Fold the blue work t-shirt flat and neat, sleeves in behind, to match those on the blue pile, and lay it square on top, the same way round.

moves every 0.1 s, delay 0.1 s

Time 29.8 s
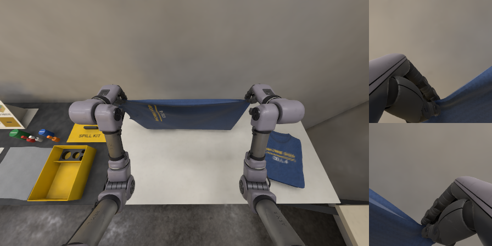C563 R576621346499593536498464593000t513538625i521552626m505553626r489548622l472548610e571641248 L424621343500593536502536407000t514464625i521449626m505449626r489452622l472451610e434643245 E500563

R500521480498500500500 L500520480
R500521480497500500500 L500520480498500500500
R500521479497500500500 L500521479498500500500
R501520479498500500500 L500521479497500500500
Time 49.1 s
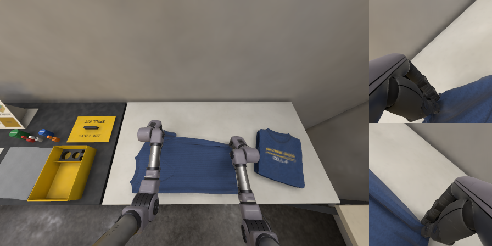C563 R579709317499600503498497600000t514539625i521551626m505553626r489547622l472548610e569652212 L454698338500600503488503401000t514460625i521447626m505448626r489453621l472452609e460647233 E500563

R491500500 L491500500 B500490500
R488500500 L487500500 B500488500
R487500500 L487500500 B500487499
R486500500 L486500500 B500486499
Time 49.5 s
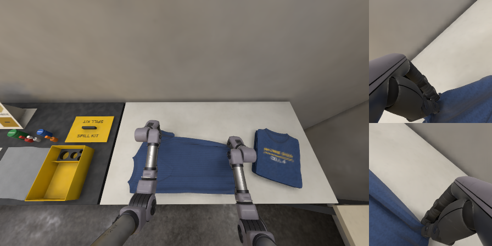C563 R575709317499600504498496600000t514539625i521551626m505553626r489547622l472548610e565652212 L450698338500600504488504401000t514460625i521447626m505448626r489453621l472452609e457648233 E500563

R484500500 L485500500 B500484500
R484500500 L484500500 B500484500
R484500500 L484500500 B500484500
R485500500 L484500500 B500484499
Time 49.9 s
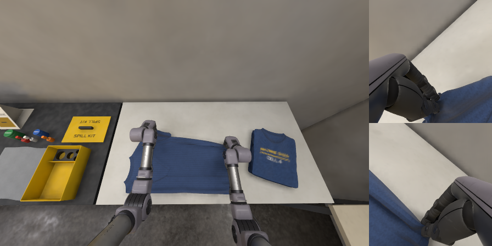C563 R569709317500600503498497600000t514539625i521551626m505553626r489547622l472548610e559653212 L443698338500600504488504401000t514460625i521447626m505448626r489453621l472452609e451648233 E500563

R484500500 L484500500 B500484500
R487499500 L487500500 B500485500
R487500500 L487500500 B500487500
R487500500 L487500500 B500489499
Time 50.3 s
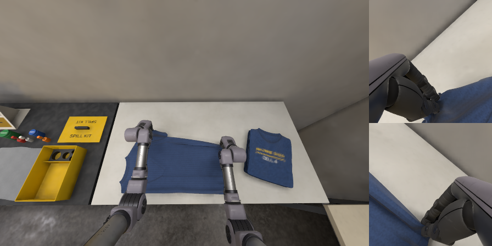C563 R563709316500600503498497600000t514539625i521551626m505553626r489547622l472548610e553653211 L437698338500600504488504401000t514460625i521447626m505448626r489453621l472452609e446648233 E500563

R490500500 L490500500 B500490499
R493500500 L492500500 B500492500
R495501500 L495500500 B500494500
R496500500 L496500500 B500497500
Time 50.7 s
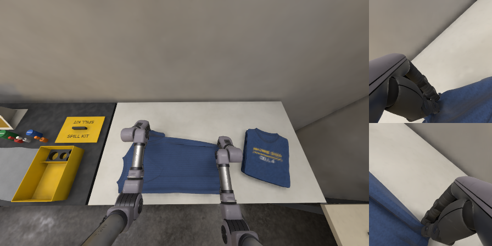C563 R559709316500600503498497600000t514539625i521551626m505553626r489547622l472548610e549652211 L433698338500600504488504401000t514460625i521447626m505448626r489453621l472452609e443648233 E500563

hold
hold
hold
hold
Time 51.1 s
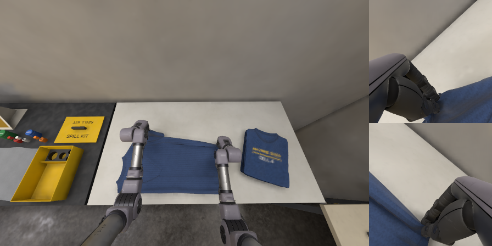C563 R558709316500600503498497600000t514539625i521551626m505553626r489547622l472548610e549652211 L433698338500600504488504401000t514460625i521447626m505448626r489453621l472452609e443648233 E500563

hold
R500499500 L500497498
R500499499 L500494496
R500498499 L500492493500499500500
R500497498501500500500 L500490490
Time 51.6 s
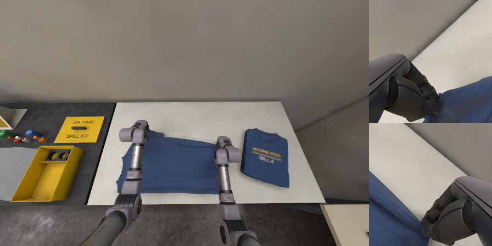C563 R558709316500600503498497600000t514539625i521551626m505553626r489547622l472548610e549652211 L433696337500600504488504401000t514460625i521447626m505448626r489453621l472452609e443649232 E500563

R500496498 L500487487500499500500
R500497497 L499485486500499500500
R500497497501499500500 L499484484500498499500
R500496496 L500484482
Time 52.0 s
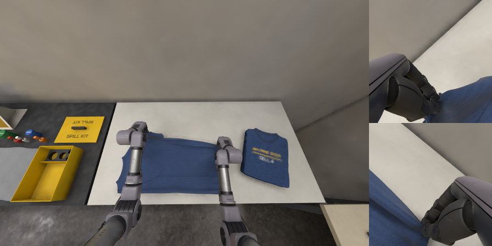C563 R558707315499600505498495600000t514539625i521551626m505553626r489547622l472548610e548653209 L432689330500600504490504401000t514460625i521447626m505448626r489453621l472452609e443651226 E500563

R500496495502500499500 L500486480501499500500
R500497495 L500489481501499500500
R500497495502500500500 L499490480500498500500
R500497494 L499491480500498500500
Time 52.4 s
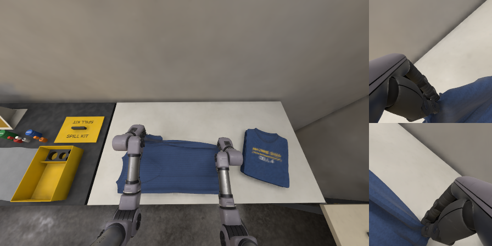C563 R558706313500600507498493600000t514539625i521551626m505553626r489547622l472548610e548652206 L432684322500600505492505400000t514460625i521447626m505448626r489453621l472452609e443652218 E500563

R500498493502500500500 L500493479501499500500
R500498493502500500500 L500494478501499499500
R500499493502500500500 L500495479501499499500
R501498494502500500500 L500496479502498500500
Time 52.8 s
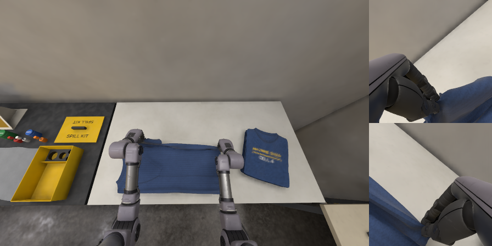C563 R558705311500600510498490599000t514539625i521551626m505553626r489547622l472548610e548652203 L432681313501600507494507400000t514460625i521447626m505448626r489453621l472452609e443653209 E500563

R500499493502500500500 L500498478
R500500493502500500500 L500500479501499500500
R500501494503500500500 L500503479501499500500
R500501495503500500500 L500506479502499500500
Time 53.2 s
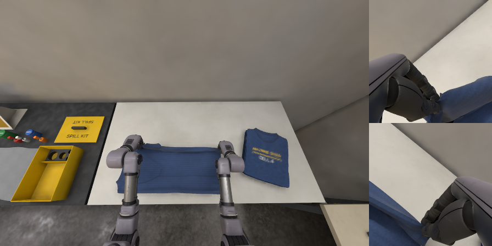C563 R558704308500599513498487599000t514539625i521551626m505553626r489547622l472548610e548652199 L433681304500600509496509401000t514460625i521447626m505448626r489453621l472452609e445653198 E500563

R501502494502500500500 L500510478502499499500
R500502495502500500500 L499512478502499499500
R500503495503500500500 L499513479502499500500
R500503494503500500500 L500514479502499500500
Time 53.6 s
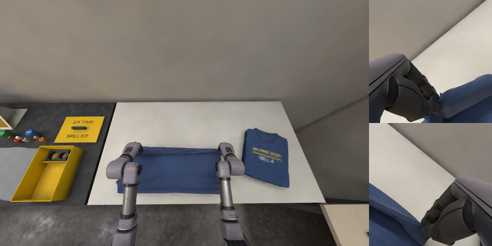C563 R558705306500599517498483599000t514539625i521551626m505553626r489547622l472548610e548652195 L432686296500599512498512401000t514460625i521447626m505448626r489453621l472452609e445651187 E500563

R500503494502500500500 L500514480502499500500t508456474
R500503495502500500500 L500514480501498500500
R500504495503500500500 L500513480501498500500
R501504494503500500500t508545474 L500514480
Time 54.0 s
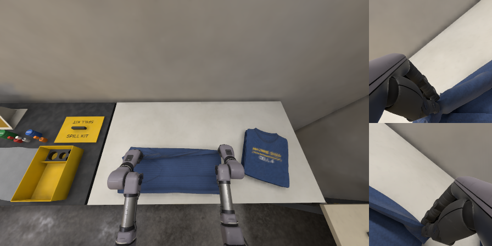C563 R559707304500598520498480598000t514539625i521551626m505553626r489547622l472548610e548651192 L433692287500599515500515401000t514460625i521447626m505448626r489453621l472452609e446648177 E500563

R500504494502500500500 L500515481501499500500
R500504495502500500500 L500515482502499500500
R500504496502500500500 L500515483
R500504496502500500500 L500515483501499500500
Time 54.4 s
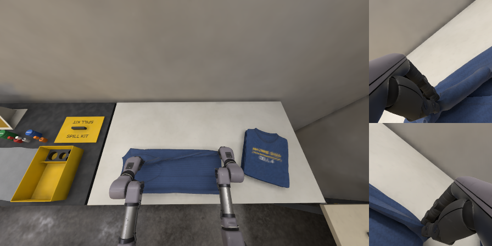C563 R559708302499597523498477597000t514539625i521552626m505553626r489547622l472548610e548651189 L433698280500599516501516401000t514460625i521447626m505448626r489453621l472452609e447645169 E500563

R500504496502500500500 L500513486
R500503497 L500511489
R500503497501500500500 L500508492
L500506495501499500500
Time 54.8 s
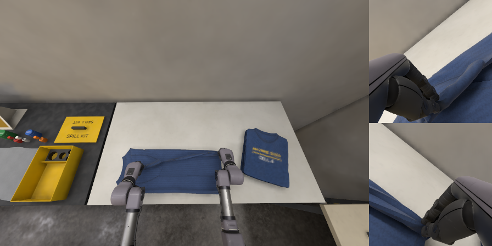C563 R559710301499597525498475597000t514539625i521552626m505553626r489547622l472548610e548650188 L433702275500599517502517401000t514460625i521447626m505448626r489453621l472452609e447643166 E500563

R500501499 L500504497
hold
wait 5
R500501500 L500501499
R500502499 L500503498499500500500
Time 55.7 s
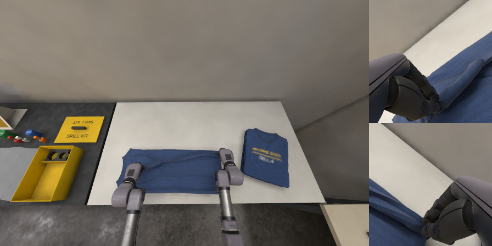C563 R559710300499597526498474597000t514539625i521552626m505553626r489547622l472548610e548650188 L433703274500598518503518402000t514460625i521447626m505448626r489453621l472452609e447642165 E500563

R501502498499500500500 L500506496
R501503498498500500500 L500507496499500500500
R500503498497500500500 L500508495
R500504498497500500500 L500508496499500500500
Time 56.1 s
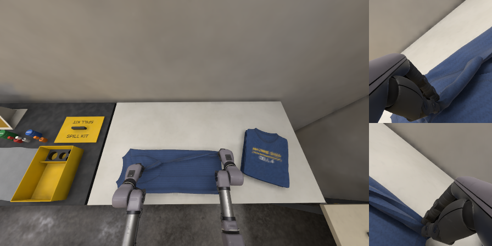C563 R559711300499597524498476597000t514539625i521552626m505553626r489547622l472548610e548650188 L433706273500599516503516401000t514460625i521447626m505448626r489453621l472452609e447642164 E500563

R500503498497500500500 L500509495
R501504498 L500508496499500500500
R500503498498500500500 L500508495
R500503498497500500500 L500508496499500500500
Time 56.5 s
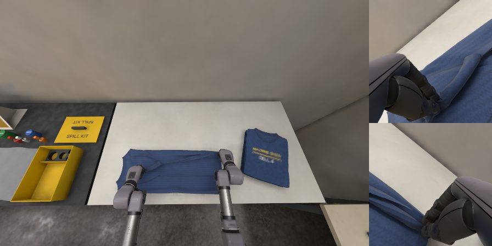C563 R559712299499598520498480598000t514539625i521552626m505553626r489547622l472548610e548650188 L433709271500599515503515401000t514460625i521447626m505448626r489453621l472452609e447642164 E500563

R500503498 L500506497
L500504498499500500500
R500502499499500500500
hold
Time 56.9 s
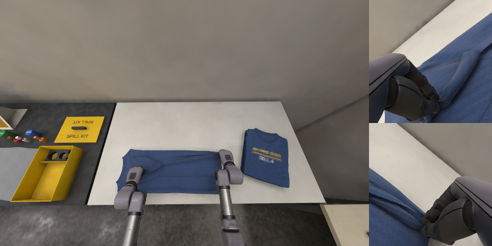C563 R559713298500598518498482598000t514539625i521552626m505553626r489547622l472548610e548650189 L433711270500599514503514401000t514460625i521447626m505448626r489453621l472452609e447642164 E500563

R500500500
hold
hold
Rt508544474r500501500 Lt507457474r500499500
R500500500499500500500t505531484i499485493m500494495r499507501l499505501 L500500499499500500500t505470485i499516493m500505496r499493501l499493502
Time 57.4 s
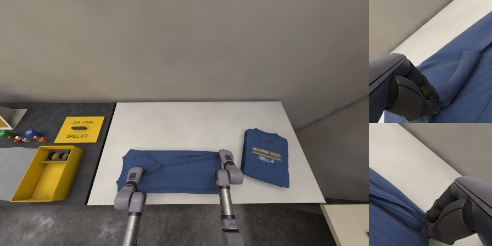C563 R559714298500599517498483599000t514539625i521552626m505553626r489547622l472548610e548651189 L433712269500599514503514401000t514460625i521447626m505448626r489453621l472452609e447642164 E500563

R500500499498500500500t502502497i501508500m500510499r498518501l497515501 L500500499497500500500t502499497i501495499m500489499r498482502l496483502
R500500499497500500500t501480500i502520500m500514499r498526500l495522500 L500500499497500500500t501520500i502480499m500483500r498474500l495476500
R500500499496500500500t501476500i502520500m500519500l495522499 L500500498497500500500t501524500i502480500m500485500r498480500l496482499
R500500498496500500500i502518498r499511499l497512499 L500500497497500500500t500521500i502483499m500486500r499489499l498492499
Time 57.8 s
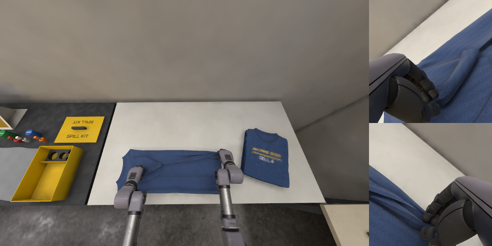C563 R559714297500599513498487599028t515525625i522569626m505568625r487572622l467570610e548651190 L433712269500599510503510401028t515474625i522431626m505432625r487428622l467429610e447642164 E500563

R500500497496500500500t500493500i501507499m500507500l499506499 L501500496496500500500t500508500i501494500m500492500l499495499
R500500496497500500500i500502500 L501500496497500500500t500501500m500496500
R500499496497500500500l500501500 L501500495497500500500
R500500494496500500500i500499500 L500500493497500500500
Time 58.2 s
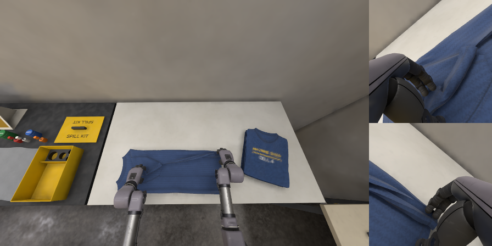C563 R559714295500600508498492600042t515518625i523576626m505575625r487575622l466576609e548651190 L433712267500600505503505400042t515482624i523424626m505425625r487425622l466424609e447642164 E500563

R500500494496500500500 L500500492496500500500
R500500493496500500500 L501500492497500500500
R500500492496500500500 L501500492497500500500
R500500492496500500500 L501500491497500500500
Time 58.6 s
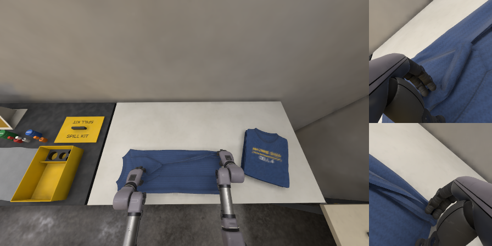C563 R559713292500600503498497600042t515518625i523575625m505575625r487575622l466576609e548651189 L433712263500600501503501400042t515482624i523424626m505425625r487425622l466424609e448641163 E500563

R500500492496500500500 L501500491497500500500
R500500492497500500500 L501500491497500500500
R501500492497500500500 L501500491
R500500492497500500500 L501500491498500500500
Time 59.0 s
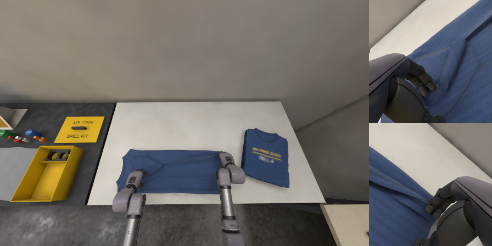C563 R559713289500600498498502600042t515518625i523575625m505575625r487575622l466576609e548650188 L434712259500600497503497400042t515482624i523424626m505425625r487425622l466424609e449640161 E500563

R500499492 L501500491
R500499492498500500500 L500500491
R500499493 L500500491499500500500
R500499494 L500499492
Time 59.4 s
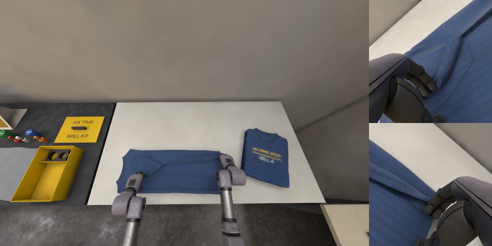C563 R559713286500600495498505600042t515518625i523575625m505575625r487575622l466576609e548650186 L434712256500600496503496400042t515482624i523424626m505425625r487425622l466424609e449639159 E500563

R500498494 L500497492
R501495494 L500495491
R501491495 L499492492
R502488496 L498489493
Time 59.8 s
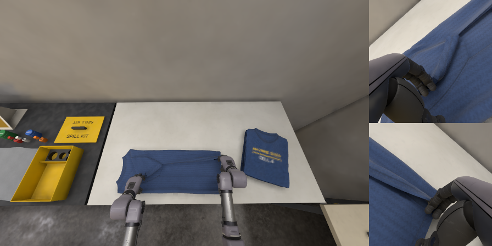C563 R559711283500600495498505600042t515518625i523575625m505575625r487575622l466576609e548649183 L434709252500600495503495400042t515482624i523424626m505425625r487425622l466424609e449636155 E500563

R502486497 L497488495
R502486497 L497487497
R503486499 L497487499
R504486500 L496487500
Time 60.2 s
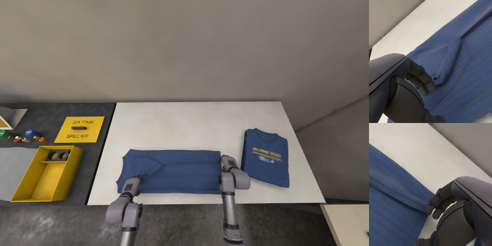C563 R560706282500600495498505600042t515518625i523575625m505575625r487575622l466576609e548649182 L433705250500600495503495400042t515482624i523424626m505425625r487425622l466424609e448634153 E500563

R505485501501500500500 L495487500501500500500
R506484501502500500500 L493486501502500500500
R507483501503500500500 L492485501503500500500
R508484502 L493485502
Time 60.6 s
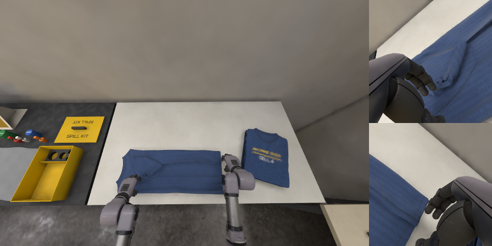C563 R563699283500600498498502600042t515518625i523575625m505575625r487575622l466576609e551648180 L430698251500600498503498400042t515482624i523424626m505425625r487425622l466424609e443632150 E500563

R507487502502500500500 L494488502502500500500
R505491503 L496492502
R502495501 L497496500501500500500
hold
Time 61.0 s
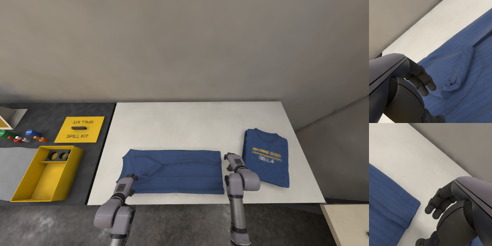C563 R565694284500600499498501600042t515518625i523575625m505575625r487575622l466576609e554649180 L428694251500600500503500400042t515482624i523424626m505425625r487425622l466424609e438631149 E500563

R500500500 L500500500
hold
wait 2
L501501502t500503500i500497499m500497500r500497500l499497500
L503503505499500499500t500507500i501494499m500493500r499493500l499495500
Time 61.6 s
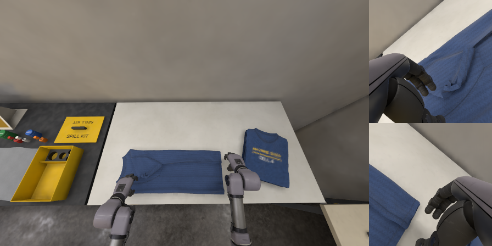C563 R565694284500600499498501600042t515518625i523575625m505575625r487575622l466576609e554648180 L428694251500600500503500400042t515482624i523424626m505425625r487425622l466424609e438631149 E500563

L505505508498500499500t500508500i501493500m500492500r499492500l499493500
L507506510498500499500m500495500
L509507511498501499500
L510508512497501499500
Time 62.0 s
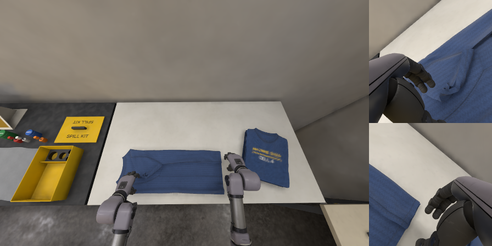C563 R565694284500600500498500600042t515518625i523575625m505575625r487575622l466576609e554648180 L431697255502600498503498400057t515489624i524417626m505417625r486416622l464417609e443636154 E500563

L509508513497500499500
L510508514497500498500
L510509514497500498500
L510508513497500498500
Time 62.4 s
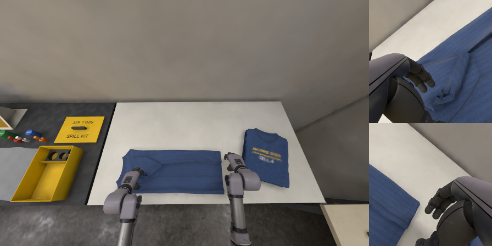C563 R565694284500600500498500600042t515518625i523575625m505575625r487575622l466576609e554648180 L435700260504600493502493400058t515490624i524417626m505417625r486416622l464416609e448641162 E500563

L510508513497500499500
L509508513497500499500
L509508513497500499500
L507507511497500498500
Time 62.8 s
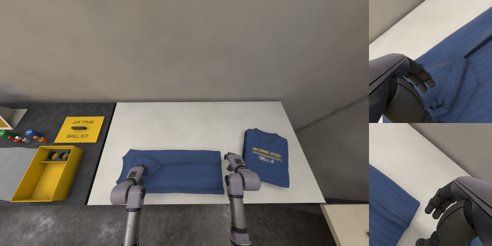C563 R565694284500600500498500600042t515518625i523575625m505575625r487575622l466576609e554648180 L439704265506599489502489401058t515490624i524417626m505417625r486416622l464416609e453645170 E500563

L506505508
L504503505
L503502502
hold
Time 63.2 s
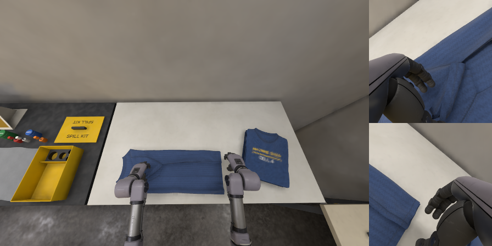C563 R565694284500600500498500600042t515518625i523575625m505575625r487575622l466576609e554648180 L441706268507599487502487401058t515490624i524417626m505417625r486416622l464416609e454646173 E500563

hold
L499502500499500500500
L500504500
L500506500500500500500
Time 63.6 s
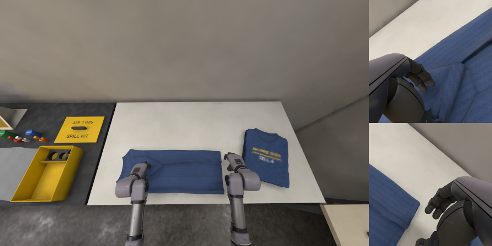C563 R565694284500600499498501600042t515518625i523575625m505575625r487575622l466576609e554648180 L441706268507599486502486401058t515490624i524417626m505417625r486416622l464416609e454646173 E500563

L500508500
L500509499
L500508499
L501507498
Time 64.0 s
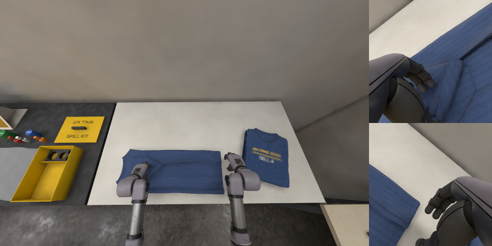C563 R565694284500600499498501600042t515518625i523575625m505575625r487575622l466576609e554648180 L441710268507599486502486401058t515490624i524417626m505417625r486416622l464416609e453646173 E500563

L501506497
L501504497
L501503497
L502502495
